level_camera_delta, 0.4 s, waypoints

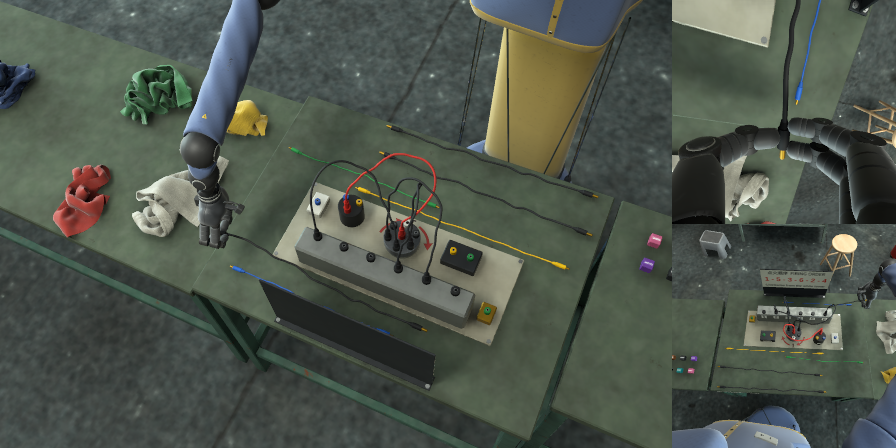R -471 1639 855, -6 99 -12, -29 -13 -95, 8, tips 0 -16 158, 15 14 160, -15 15 159. Base. Camera 2623, -8 88 47, 100 9 0

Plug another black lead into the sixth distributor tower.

R501384507483471497492t500508496i500492496m500494497 B500500500
